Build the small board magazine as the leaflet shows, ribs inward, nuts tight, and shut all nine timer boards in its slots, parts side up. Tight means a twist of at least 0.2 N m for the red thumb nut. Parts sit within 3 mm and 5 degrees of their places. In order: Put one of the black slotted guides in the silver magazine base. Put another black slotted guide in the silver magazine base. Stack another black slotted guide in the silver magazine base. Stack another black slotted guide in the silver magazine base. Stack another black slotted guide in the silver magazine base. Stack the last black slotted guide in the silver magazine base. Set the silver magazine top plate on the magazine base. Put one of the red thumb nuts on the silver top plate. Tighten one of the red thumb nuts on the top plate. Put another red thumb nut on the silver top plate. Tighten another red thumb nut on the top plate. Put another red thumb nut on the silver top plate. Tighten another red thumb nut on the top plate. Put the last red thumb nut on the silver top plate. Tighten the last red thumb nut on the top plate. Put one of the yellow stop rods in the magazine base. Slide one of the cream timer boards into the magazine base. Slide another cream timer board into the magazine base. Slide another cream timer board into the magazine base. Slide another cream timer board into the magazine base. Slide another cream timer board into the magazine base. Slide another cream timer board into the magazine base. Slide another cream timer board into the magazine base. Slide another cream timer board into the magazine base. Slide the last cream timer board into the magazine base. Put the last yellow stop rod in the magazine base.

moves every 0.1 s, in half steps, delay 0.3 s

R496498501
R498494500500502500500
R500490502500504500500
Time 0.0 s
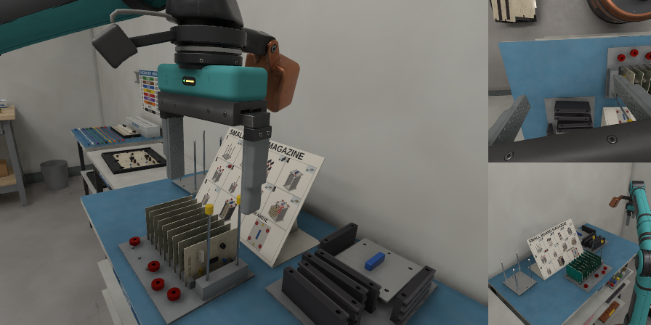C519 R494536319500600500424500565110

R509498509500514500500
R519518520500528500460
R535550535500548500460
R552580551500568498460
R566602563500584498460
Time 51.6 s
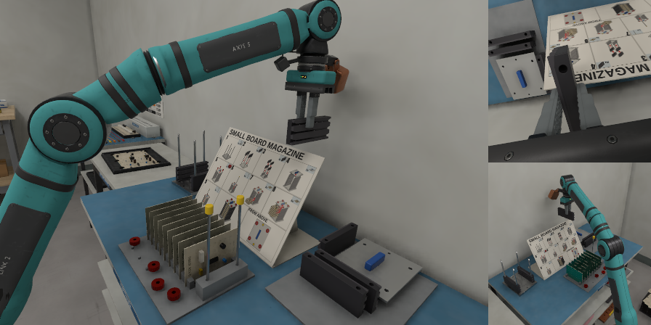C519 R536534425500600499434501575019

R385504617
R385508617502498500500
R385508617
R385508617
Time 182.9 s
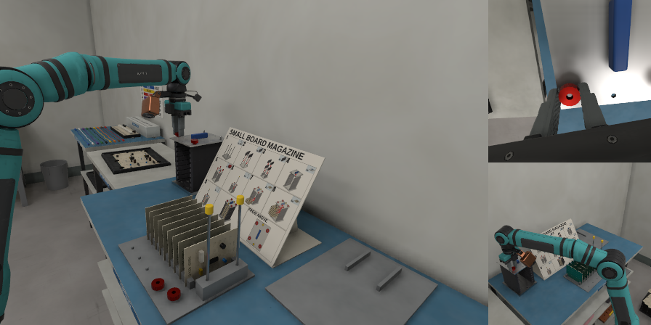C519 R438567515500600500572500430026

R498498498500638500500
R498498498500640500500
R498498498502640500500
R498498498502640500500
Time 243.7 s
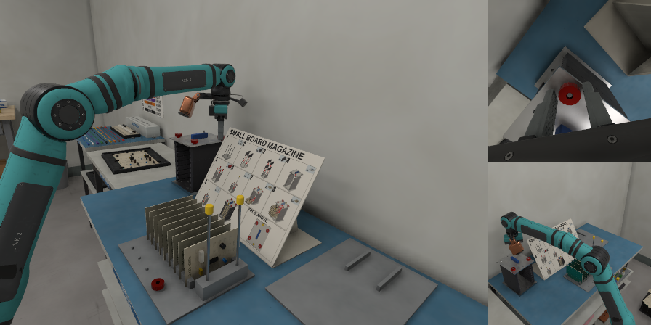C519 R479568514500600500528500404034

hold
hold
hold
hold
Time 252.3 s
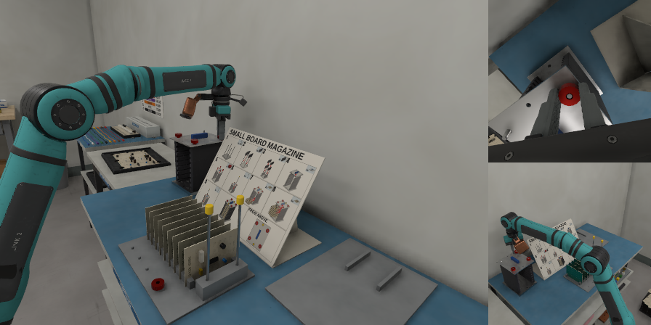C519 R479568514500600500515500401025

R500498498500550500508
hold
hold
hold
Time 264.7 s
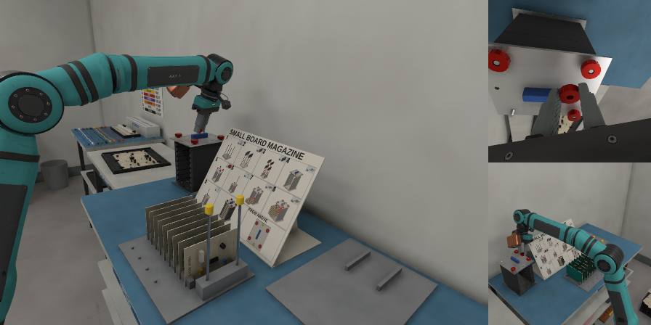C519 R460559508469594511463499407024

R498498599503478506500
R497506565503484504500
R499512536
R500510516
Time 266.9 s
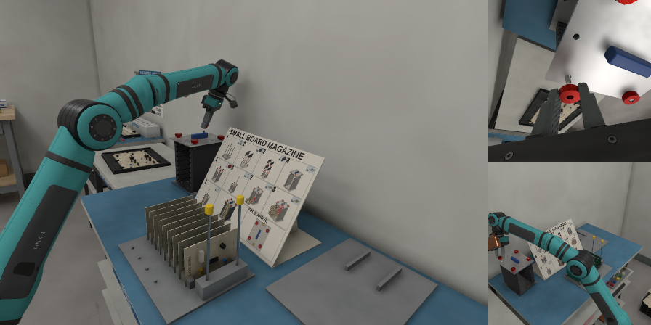C519 R460562535464593506482500402024

R500512498
R500514498
R500518498
R500498498500500500500
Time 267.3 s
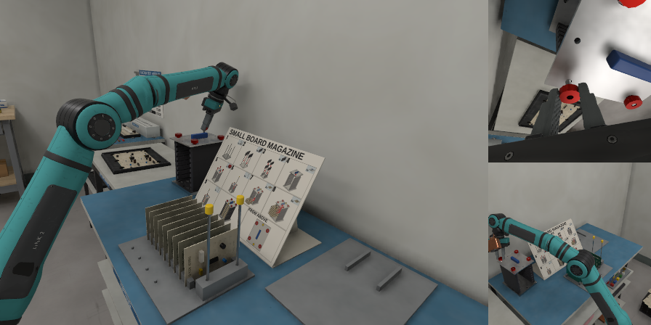C519 R460564535464593507482500402024

hold
hold
hold
hold
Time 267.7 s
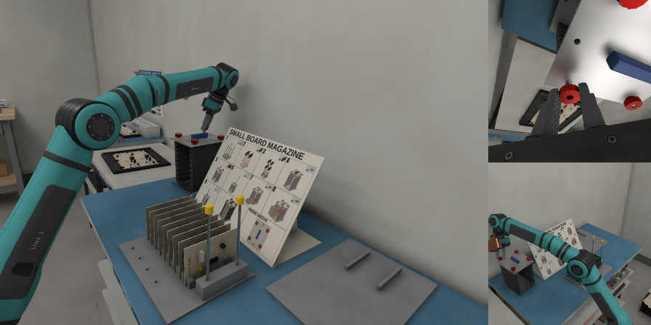C519 R460564535463593507482500402024

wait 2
R500498500
R500498502
R498498502
R496498501
R493500497
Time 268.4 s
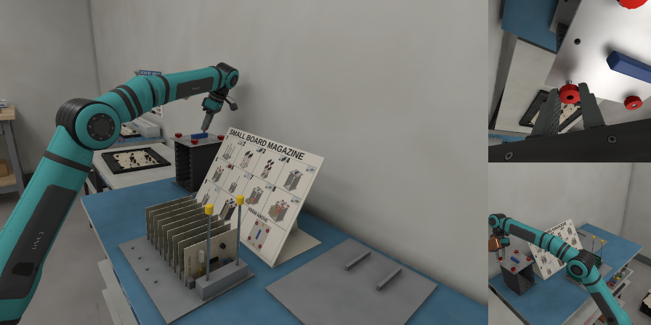C519 R460564535463593507482500402024

R495500495
R497500492
R501498492
R503496493
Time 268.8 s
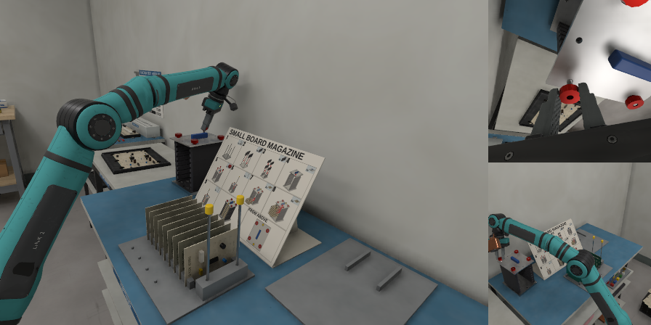C519 R460564536463593507482500402024

R503496495
R506496497
hold
R504498499
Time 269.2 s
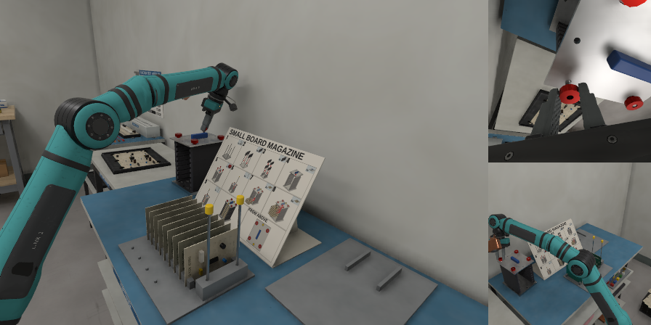C519 R459565535463593507482501402024

R502500502
R502502500
R500506498
R499510496
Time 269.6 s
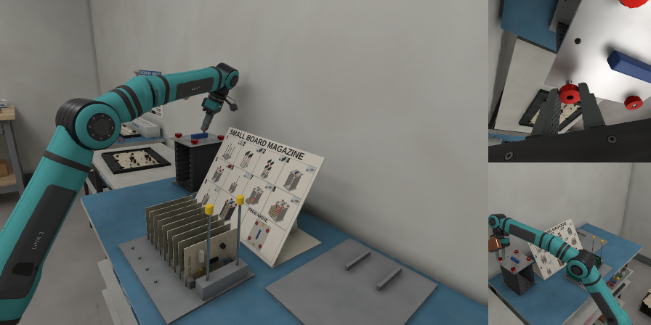C519 R460564535463593507483500402024

R499510496
hold
hold
hold
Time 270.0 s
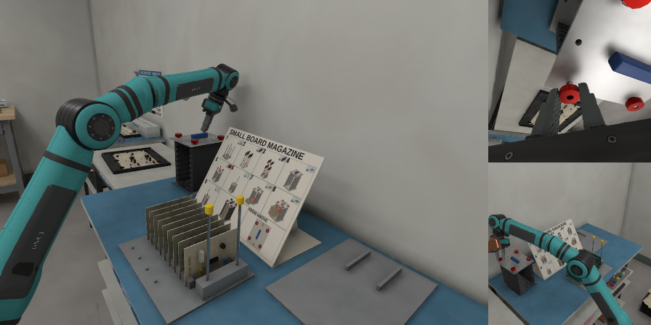C519 R460566535463593507482500402024

hold
R501496496500500500514
R501496496500500500511
hold
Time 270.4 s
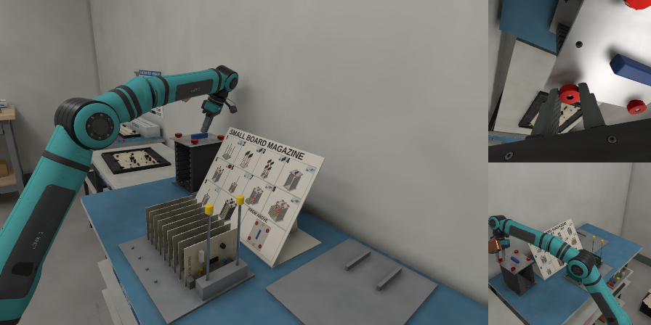C519 R459567535463593507482500402024

hold
hold
hold
hold
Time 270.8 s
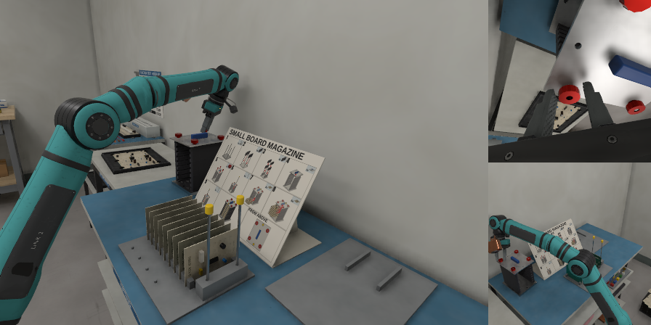C519 R460567535463593507482500402035

hold
hold
R498496500
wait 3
R499498496
hold
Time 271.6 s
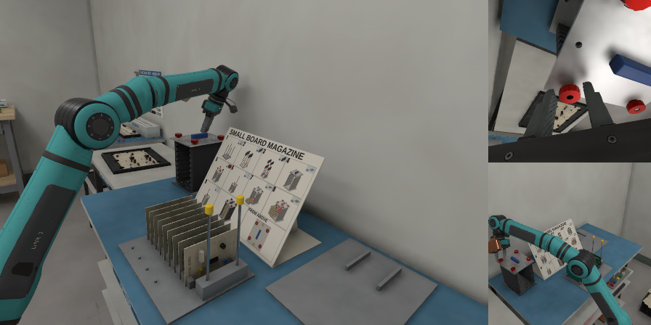C519 R460566535463593507482500402035

R499498496500496498500
R500498498503490493500
R498498498506476487500
R498498498511456478500
R498498498514432470500
R500500498515412462500
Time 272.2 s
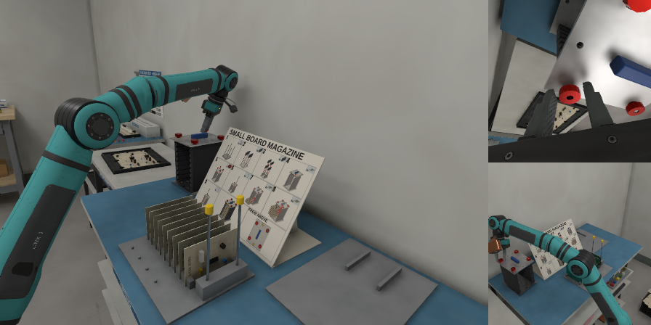C519 R460567535466594506488502401035

R500498498514400458500
R497496496508402460500
R499496496503416465500
R500498498500438474500
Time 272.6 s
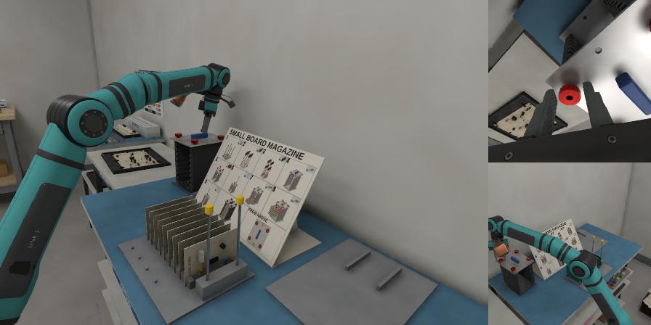C519 R459567535482598503533508406035

R500498498499460482500
hold
R500496498499492496500
hold
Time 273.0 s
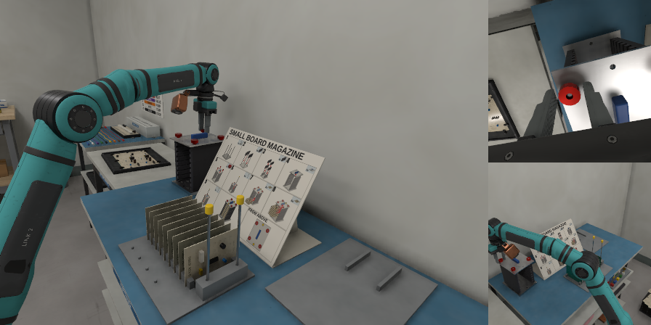C519 R459567535498600500569501427035

hold
hold
hold
hold
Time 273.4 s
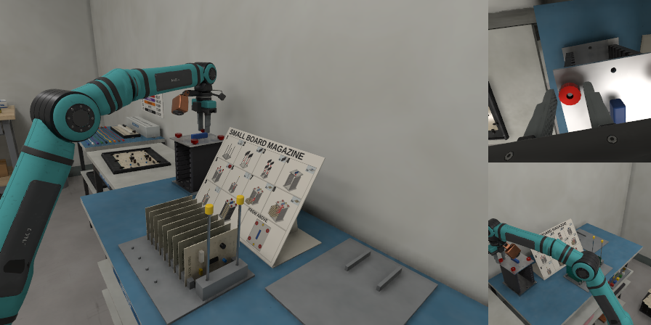C519 R459567535500600500571500430035

hold
hold
hold
R499498496500500500478
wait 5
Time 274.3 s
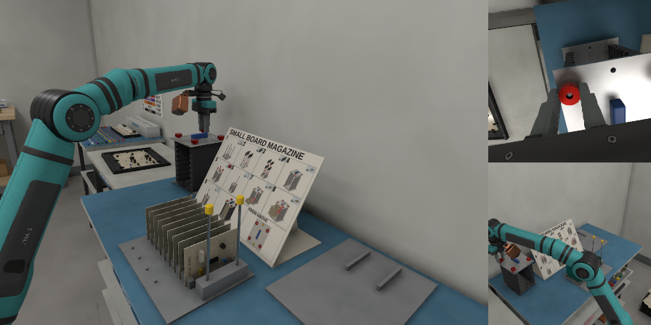C519 R459567535500600500571500430025

R500498498500546500500
R500498498500592500500
R500498498500626500500
R500498498500638500500
R500498498500642500500
R502498498500642500500
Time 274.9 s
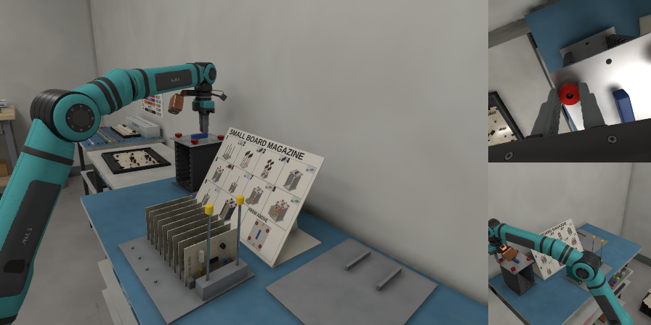C519 R459567535500600500538500407024

R501498496502642500500
R501498496502642500500
R499498496500644500500
R499498496500644500500
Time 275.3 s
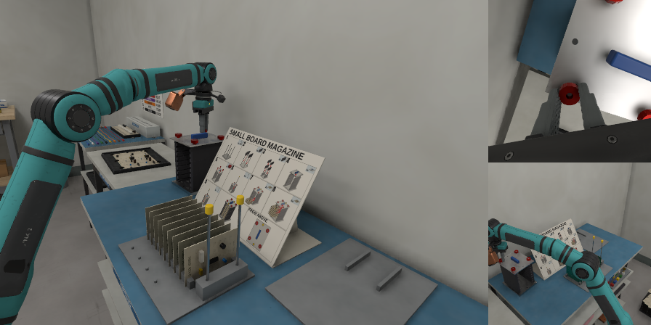C519 R459567535500600499459500409024

R499498496500644500500
R499498496500636500500
R499498496500598498500
R499498496500552498514
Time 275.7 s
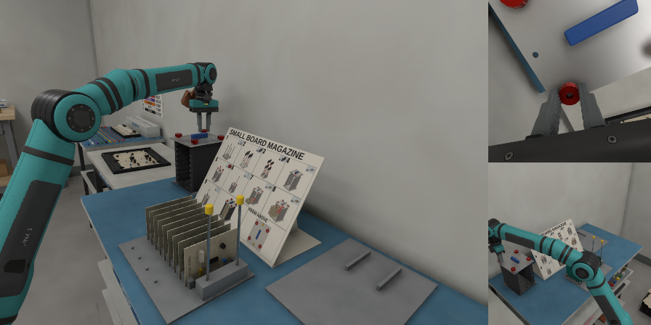C519 R459567535500600500405499469024

R499498496500520498510
R499498496500504500500
hold
hold
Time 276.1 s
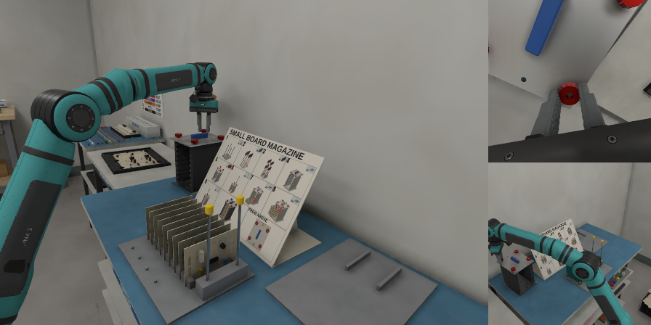C519 R460567535500600500401500512024

hold
R500496498500492500500
R500496498500454500500
R500496498500408500500
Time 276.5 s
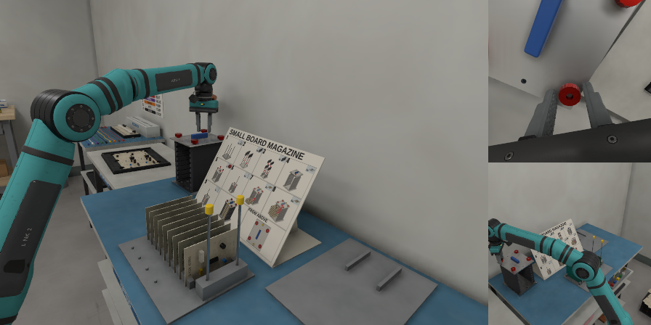C519 R459567535500600500401500512034

R500498498500374500500
R500498498500360500500
R501498496500356500500
R501496496500356500500
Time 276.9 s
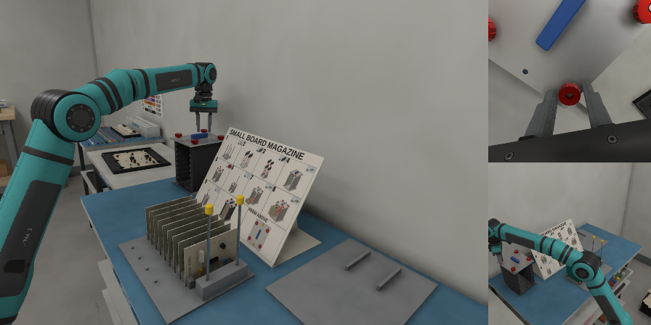C519 R459567535500600500404500471034

R499496496500356500500
R500496498500356502500
R500498498500356502500
R500498498500354500500
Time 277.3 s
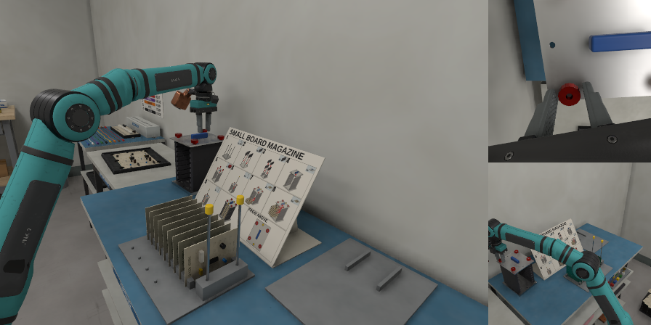C519 R460567535501600500456500410034

R500498498500354500500
R500496498500362500500
R500498498498402500500
R500498498500448498479
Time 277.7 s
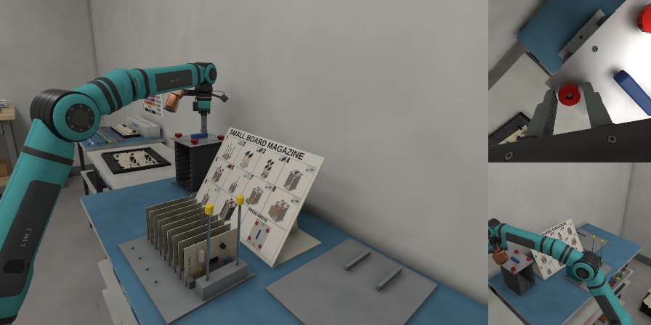C519 R459567535500600500538500408034

R500498498500480498500
R499496496
R499496496500500500500
R499496496500508500500
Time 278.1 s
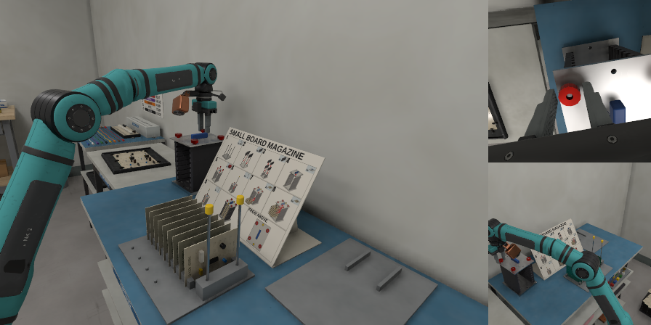C519 R460567535500600500573500432025

R499496496500548500500
R499496496500592500500
R500496498500626500500
R500496498500638500500
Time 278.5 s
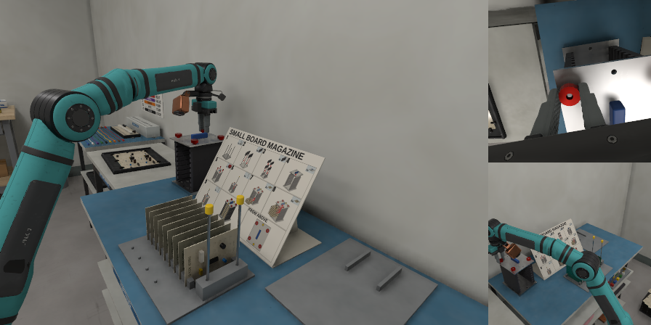C519 R459567535500600500569500427025

R500496498500642500500
R500496498500644500500
R499496496500646500500
R499496496500646500500
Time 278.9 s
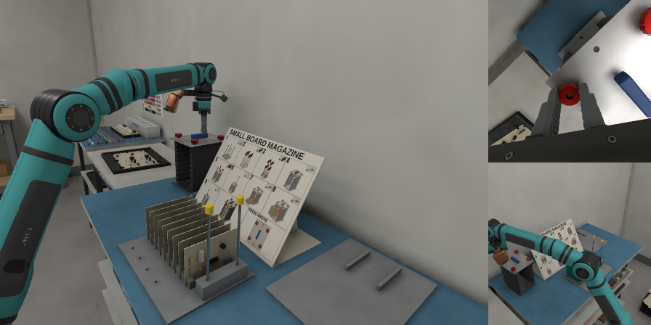C519 R459567535500600500500500400024

R499496496500644500500
R499496496500644500500
R499496496500644500500
R499496496500638500500
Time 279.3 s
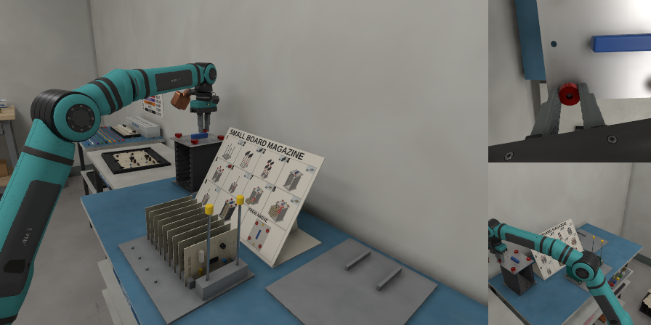C519 R459567535500600500426500433024

R499496496500598500500
R499496496500554500514
R499496496500520500510
hold
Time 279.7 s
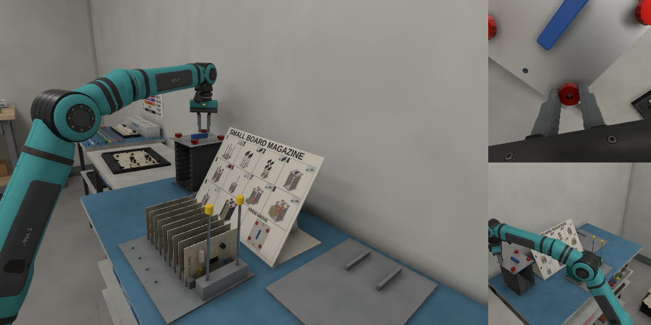C519 R460567535500600500400500503024

hold
hold
hold
R500498498500454500500
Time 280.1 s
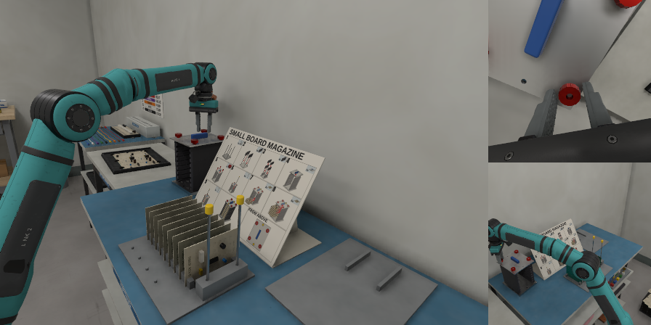C519 R459567535500600500401500512034

R500498498500406500500
R500498498500370500500
R500496498502358500500
R500496498500356500500
R501496496500356500500
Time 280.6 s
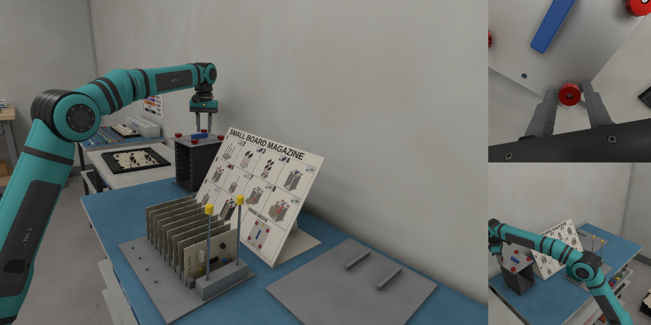C519 R459567535500600499402500481034

R502498498500356500500
R500498498500356502500
R500498498500356500500
R499498496498354500500
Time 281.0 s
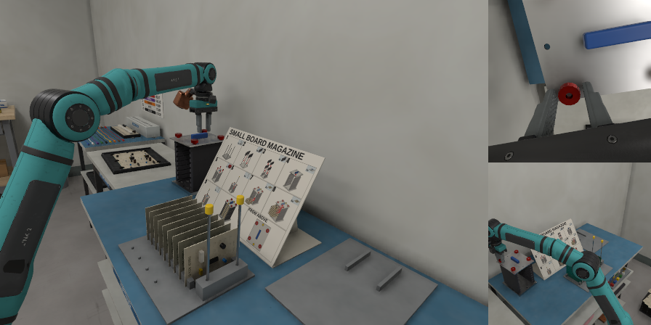C519 R459567535501600500447500415034

R499496496500354500500
R500496498498362500500
R500498498500402500500
R500498498500446500479
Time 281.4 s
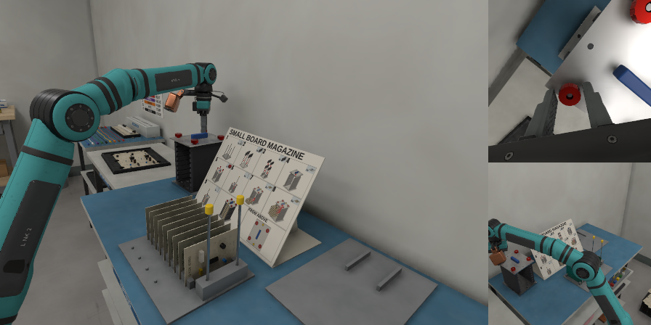C519 R460567535500600500528500404034

hold
hold
hold
R499496496500508500500
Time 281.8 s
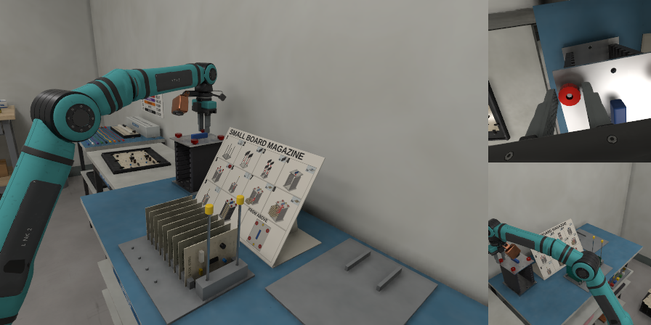C519 R460567535500600500573500432025

R499496496500548500500
R499496496500592500500
R500496498500626500500
R500496498500638500500
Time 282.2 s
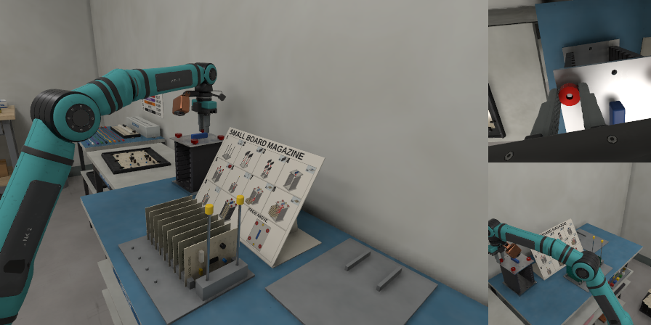C519 R459567535500600500572500430024

R500496498500642500500
R499496496500644500500
R499496496500646500500
R499496496500646500500
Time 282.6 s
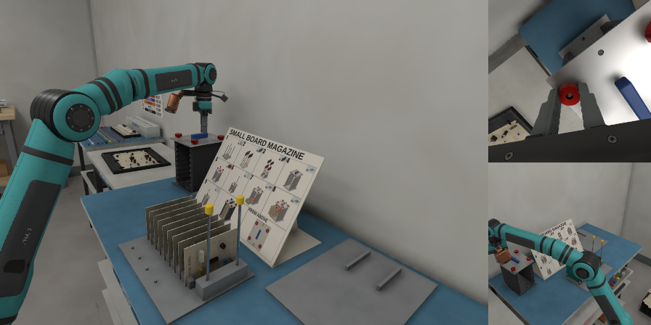C519 R459567535500600500511500401024

R499496496500644500500
R499496496500644500500
R499496496500644500500
R499496496500638500500
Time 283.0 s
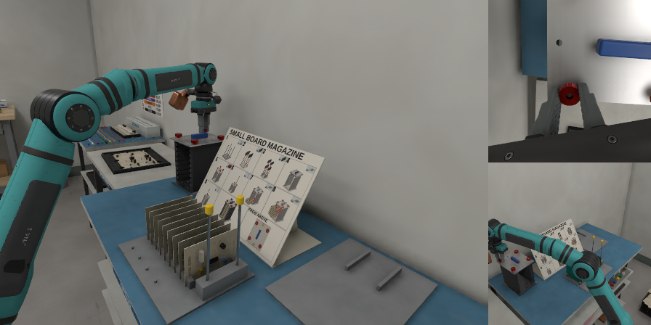C519 R459568535500600500433500426024

R499496496500598500500
R499496496500554500514
R499496496500520500510
hold
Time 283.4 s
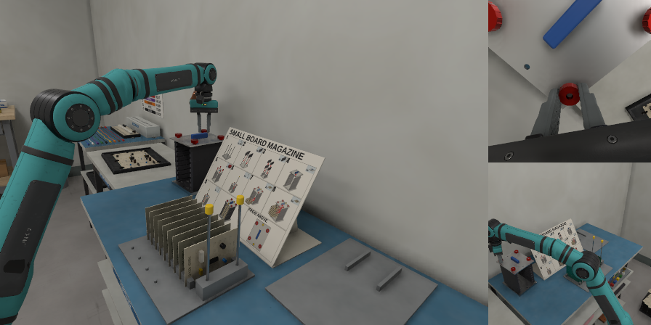C519 R460568535500600500400500497024

hold
R500498498500492500500
R500498498500454500500
R500498498500408500500
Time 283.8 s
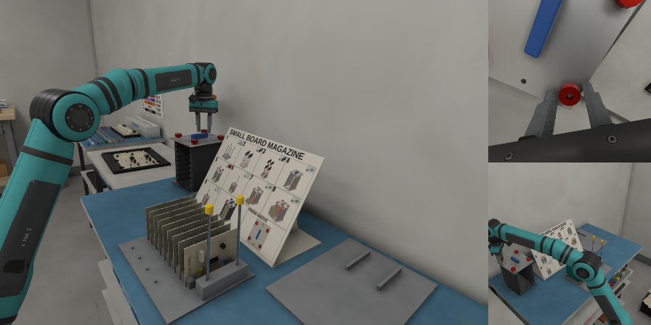C519 R459567535500600500401500512034

R500498498500374500500
R500498498500360500500
R502496498500356500500
R502496498500356500500
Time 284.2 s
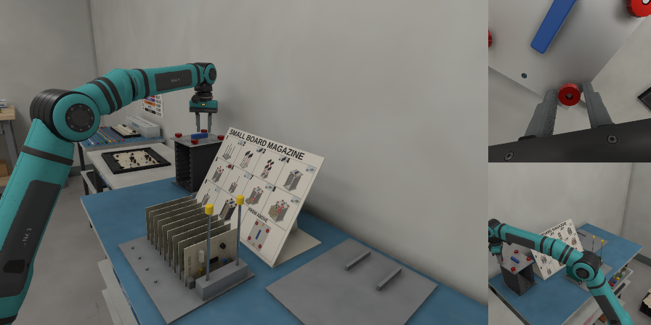C519 R459567535500600500402500481034

R502498498500356500500
R499498496498356500500
R499498496498354500500
R499496496498354500500
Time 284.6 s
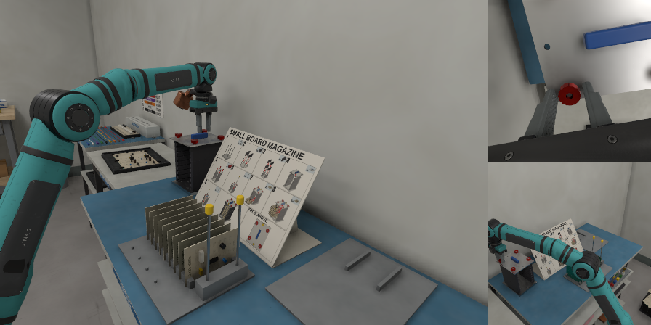C519 R460567535501600500447501415034

R500496498500354500500
R500498498500364500500
R500498498500402500500
R500498498498446500479
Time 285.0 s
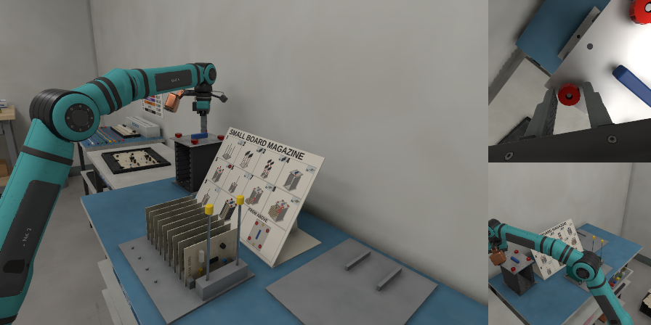C519 R460567535500600500528500404034

hold
hold
hold
hold
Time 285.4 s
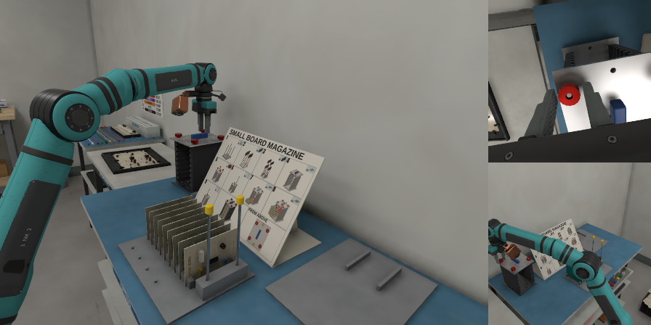C519 R460567535500600500573500432026

hold
R499496496500548500500
R499498496500594500500
R499498496502630500500
R499498496500640500500
